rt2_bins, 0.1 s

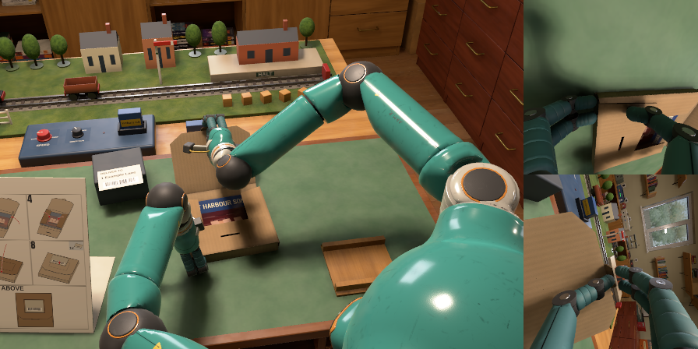R 697 -338 153, 75 -62 -23, 5 -29 95, 3, tips 0 -4 141, 12 14 147, -12 18 147. L 573 -108 15, 8 -33 -94, 75 -60 27, 36, tips 0 28 127, 12 -25 131, -12 -25 130. Base. Camera 7 483 920, 42 -64 -65, -83 -55 0

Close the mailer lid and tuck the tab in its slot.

0 119 136 137 134 134 131 198 128 133 129 128 121 128 128 121 128 128 128 128 128 128 128 185 128 128 128 128 128 128 128 128 128 128 128 128
